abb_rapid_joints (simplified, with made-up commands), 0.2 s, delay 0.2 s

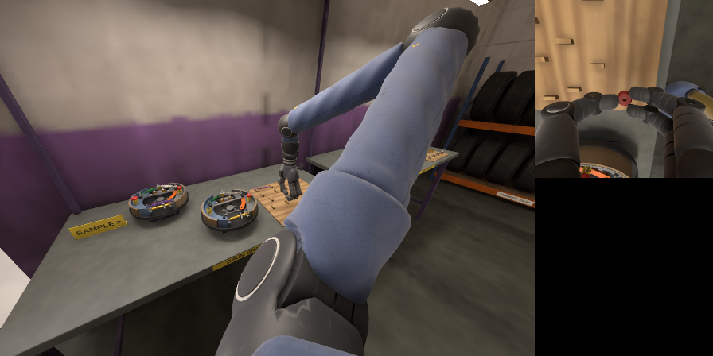R joints 38 139 -71 118 -55 22 -49, 156 -848 91, -1 -1 -100, -67 75 0, 12, tips 0 -19 159, 15 16 160, -15 15 160. Torso joints 600. Base. Head -76 27. Camera 72 -98 578, 22 -86 -46, -97 -24 0
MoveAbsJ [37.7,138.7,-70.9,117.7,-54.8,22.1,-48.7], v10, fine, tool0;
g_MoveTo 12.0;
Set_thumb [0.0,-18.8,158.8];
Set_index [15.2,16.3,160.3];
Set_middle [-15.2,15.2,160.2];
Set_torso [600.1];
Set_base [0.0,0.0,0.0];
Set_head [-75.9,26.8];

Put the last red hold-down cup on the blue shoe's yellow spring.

MoveAbsJ [33.2,136.1,-57.3,121.8,-58.4,23.9,-41.5], v300, fine, tool0;
g_MoveTo 0.0;
Set_thumb [0.0,-13.8,156.7];
Set_index [15.2,11.3,158.3];
Set_middle [-15.2,11.3,158.9];
